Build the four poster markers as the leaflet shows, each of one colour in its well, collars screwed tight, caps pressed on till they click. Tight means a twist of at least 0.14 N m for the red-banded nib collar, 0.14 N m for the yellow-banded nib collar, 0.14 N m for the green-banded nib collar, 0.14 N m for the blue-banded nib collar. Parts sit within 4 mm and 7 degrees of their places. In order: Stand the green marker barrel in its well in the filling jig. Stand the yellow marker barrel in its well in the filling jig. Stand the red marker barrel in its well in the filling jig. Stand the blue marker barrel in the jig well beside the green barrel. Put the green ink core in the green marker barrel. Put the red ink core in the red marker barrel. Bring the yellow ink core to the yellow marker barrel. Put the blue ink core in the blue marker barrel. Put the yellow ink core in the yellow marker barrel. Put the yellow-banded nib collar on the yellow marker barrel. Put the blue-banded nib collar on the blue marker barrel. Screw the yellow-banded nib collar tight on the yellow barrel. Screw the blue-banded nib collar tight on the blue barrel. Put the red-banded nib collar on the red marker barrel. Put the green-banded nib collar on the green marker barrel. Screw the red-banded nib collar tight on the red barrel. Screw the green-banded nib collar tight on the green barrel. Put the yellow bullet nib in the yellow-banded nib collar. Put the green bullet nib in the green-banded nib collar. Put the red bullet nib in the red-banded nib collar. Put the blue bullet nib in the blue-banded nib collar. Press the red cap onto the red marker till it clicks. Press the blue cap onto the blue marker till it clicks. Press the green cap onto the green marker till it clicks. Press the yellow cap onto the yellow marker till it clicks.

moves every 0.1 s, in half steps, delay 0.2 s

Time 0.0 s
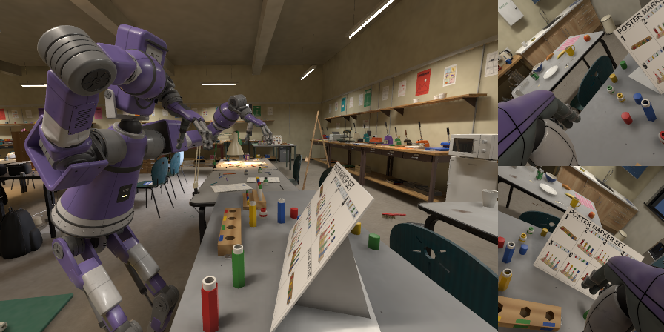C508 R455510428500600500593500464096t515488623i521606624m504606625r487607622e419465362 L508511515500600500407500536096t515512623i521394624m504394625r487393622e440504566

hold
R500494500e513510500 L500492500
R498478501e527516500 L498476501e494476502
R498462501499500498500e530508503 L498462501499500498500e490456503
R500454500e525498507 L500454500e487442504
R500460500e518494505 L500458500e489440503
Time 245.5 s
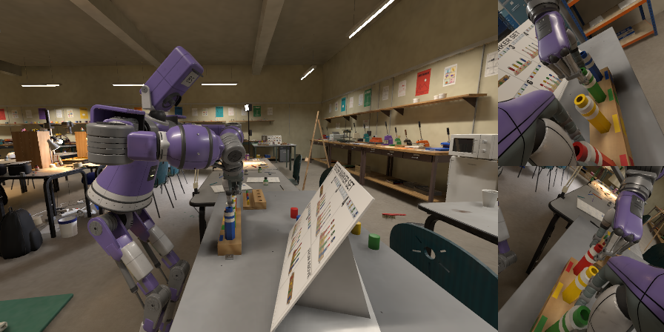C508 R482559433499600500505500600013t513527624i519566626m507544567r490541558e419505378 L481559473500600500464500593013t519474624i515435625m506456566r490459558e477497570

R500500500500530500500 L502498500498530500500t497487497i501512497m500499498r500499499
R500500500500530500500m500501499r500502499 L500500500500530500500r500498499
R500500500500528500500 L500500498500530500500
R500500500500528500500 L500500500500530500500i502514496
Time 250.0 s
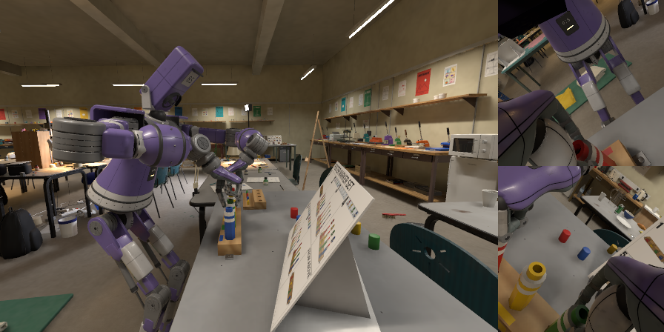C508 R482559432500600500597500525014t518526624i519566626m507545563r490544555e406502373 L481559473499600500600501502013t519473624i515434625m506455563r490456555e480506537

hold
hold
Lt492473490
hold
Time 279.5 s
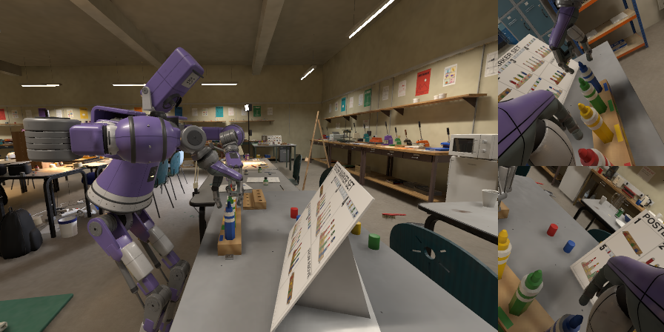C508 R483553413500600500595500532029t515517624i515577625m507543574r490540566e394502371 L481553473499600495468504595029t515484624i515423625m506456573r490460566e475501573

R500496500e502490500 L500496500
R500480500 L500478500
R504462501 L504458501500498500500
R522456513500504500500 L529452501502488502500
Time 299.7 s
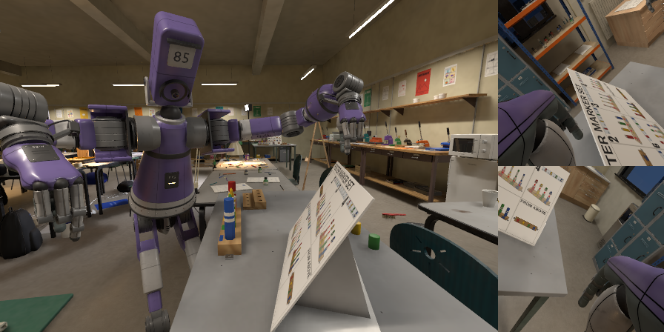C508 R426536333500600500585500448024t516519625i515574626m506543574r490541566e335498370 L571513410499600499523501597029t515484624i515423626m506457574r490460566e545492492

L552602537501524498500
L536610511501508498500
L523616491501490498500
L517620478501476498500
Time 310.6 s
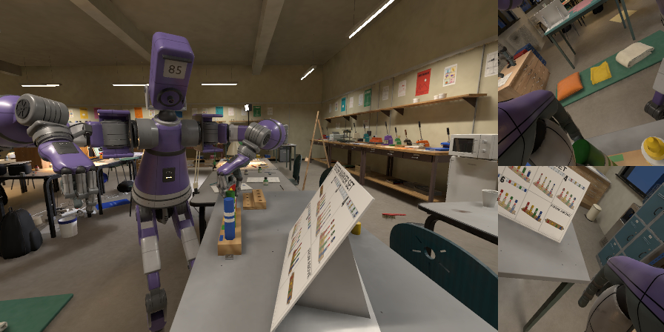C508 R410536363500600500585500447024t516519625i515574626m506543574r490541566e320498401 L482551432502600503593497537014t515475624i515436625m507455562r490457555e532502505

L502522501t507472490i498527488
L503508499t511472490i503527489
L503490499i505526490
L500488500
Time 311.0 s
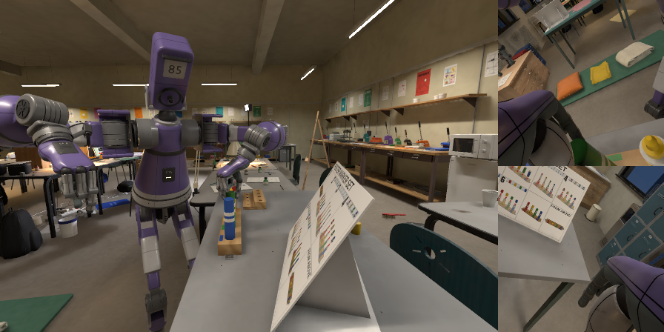C508 R410536364500600500585500447024t516519625i515574626m506543574r490541566e320498401 L482553433502600502593497537014t512475624i515437625m507455562r490457555e532503505

hold
hold
hold
hold
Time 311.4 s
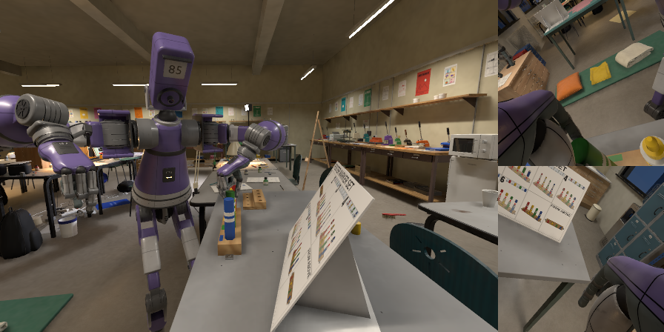C508 R410536363500600500585500447024t516519625i515574626m506543574r490541566e320498401 L482552433502600503593497537014t514475624i515436625m507455562r490457555e532503505

L500500500500500500500
hold
hold
hold
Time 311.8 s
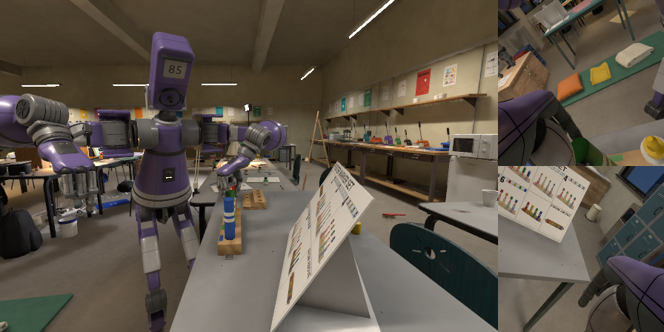C508 R410536363500600500585500447024t516519625i515574626m506543574r490541566e320498401 L482552432501600502593498537014t515475624i515436625m507455562r490457555e532503505

Lt505475492i504523491
L500498500t502489498i501510498
L500496500t499500500i499500500
Lt499501500i499499500
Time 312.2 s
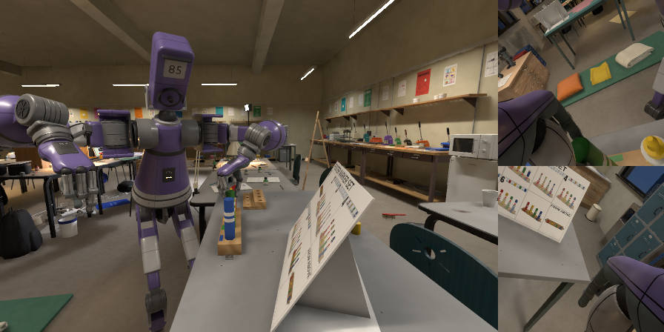C508 R410536363500600500585500447024t516519625i515574626m506543574r490541566e320498401 L482552432501600502593498537014t516475624i516436626m507455562r490457555e532503505

Lt500501500i500499500
Lt500502499i500498499
Lt500504499i500496499m500500501
Lt500508500i500490500m500501505r500502505
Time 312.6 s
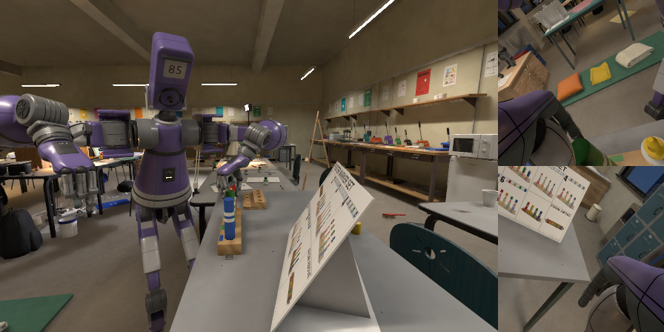C508 R410536363500600500585500447024t516519625i515574626m506543574r490541566e320498401 L482551432502600502593498537018t515477624i515433626m507455562r490457555e532503505

Lt501506500i500491500m500502507r500501505
Lt501503501m500501507r500501505
Lm499500506r500501505
Lt500499500m499499504r500501505
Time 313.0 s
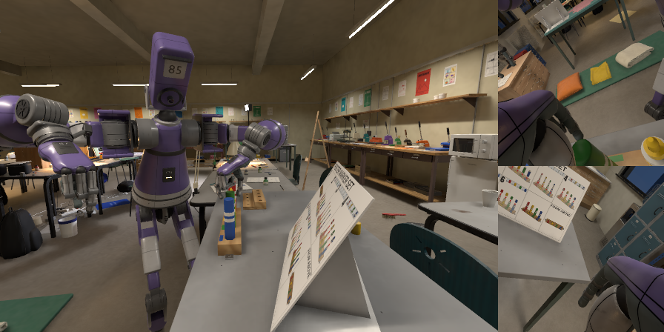C508 R410536363500600500585500447024t516519625i515574626m506543574r490541566e320498401 L482551432502600502593498537028t515484624i515424625m507457568r490458560e532503505

Lm500500503r500501504
hold
L500498500m500500501
L500482500
L502462501
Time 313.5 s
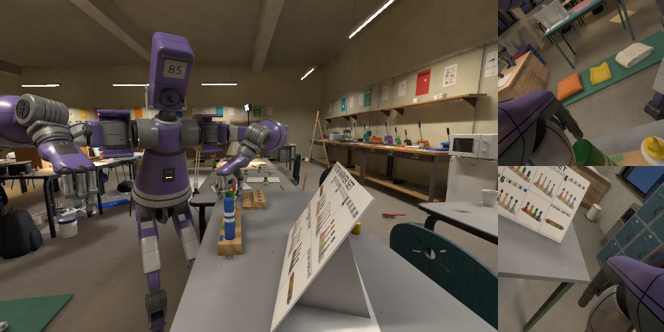C508 R410536363500600500585500447024t516519625i515574626m506543574r490541566e320498401 L482551432502600503593498537028t515483624i515423625m506457574r490459566e532503505

L522452507500488500500
L547452516500474500500
L575468527500464500500
L597488534501458498500
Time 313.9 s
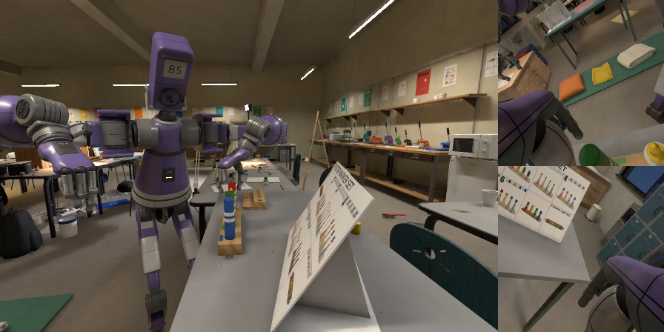C508 R410536363500600500585500447024t516519625i515574626m506543574r490541566e320498401 L484544433502600503591497540028t515483624i515423625m506457574r490460566e532500507

L609502537501456498500
L611508538500458500500
L611512538498458499500
L611514538499456497500
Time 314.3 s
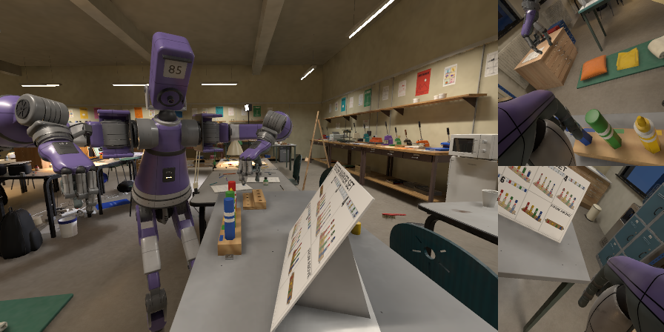C508 R410536363500600500585500447024t516519625i515574626m506543574r490541566e320498401 L503540440501600503576497565028t515483624i515423625m506457574r490460566e531499524

L610516539501452498500
L608518538501450498500
L612522533499444497500
L610526525499442497500
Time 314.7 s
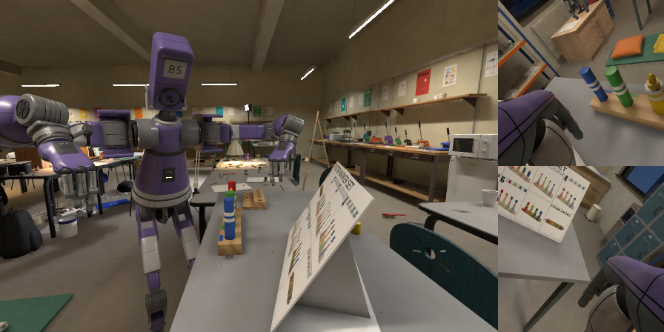C508 R410536363500600500585500447024t516519625i515574626m506543574r490541566e320498401 L527543448500600503550497587028t515483624i515423625m506457574r490460566e528500538

L606532508498444499500
L604538490498444499500
L602542470499446497500e518504461
L596546457498448496500
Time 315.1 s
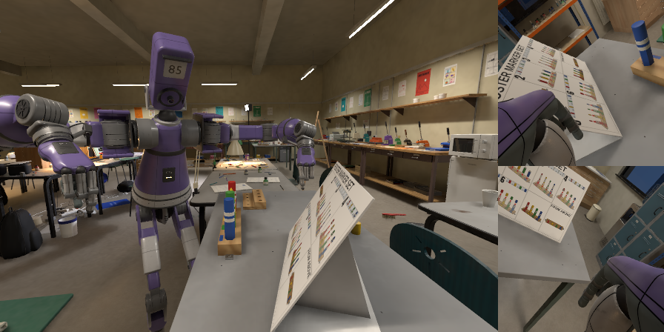C508 R410536363500600500585500447024t516519625i515574626m506543574r490541566e320498401 L551549453499600502509498600028t515483624i515423625m506457574r490460566e526500542

L590550448498448496500
L585558445499446497500
L584558449498448496500
L581556459498456496500
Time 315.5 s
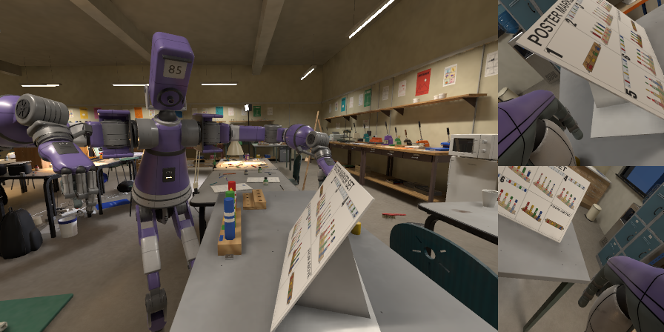C508 R410536363500600500585500447024t516519625i515574626m506543574r490541566e320498401 L572559446499600502470498595028t515483624i515423625m506457574r490460566e529502531

L569548473498468496500
L552532486499480497500
L530518493
L510506495499498497500
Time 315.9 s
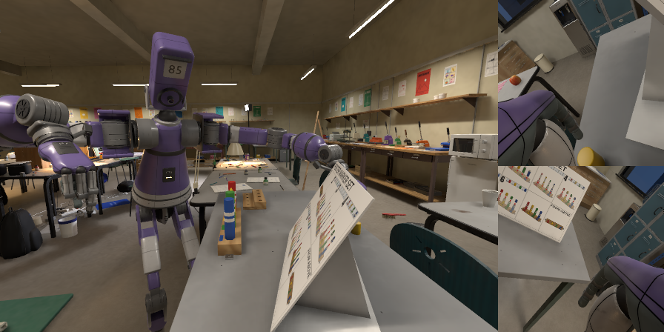C508 R410536363500600500585500447024t516519625i515574626m506543574r490541566e320498401 L590570438499600500441499580028t515483624i515423625m506457574r490460566e532507515

L500500496
hold
hold
hold
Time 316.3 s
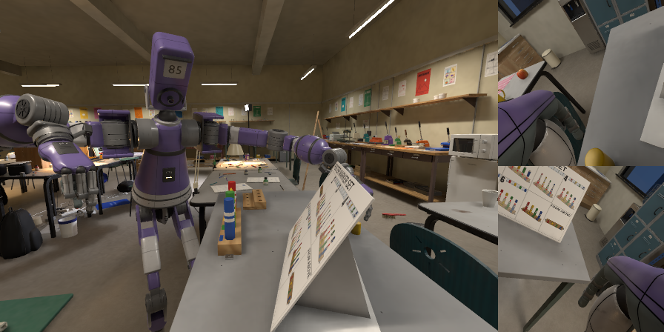C508 R410536363500600500585500447024t516519625i515574626m506543574r490541566e320498401 L594573437500600500437500578028t515483624i515423625m506457574r490460566e532509511

L500510500
L498522499
L498530499e499506490
L498532499t500498500i500502500e499506490
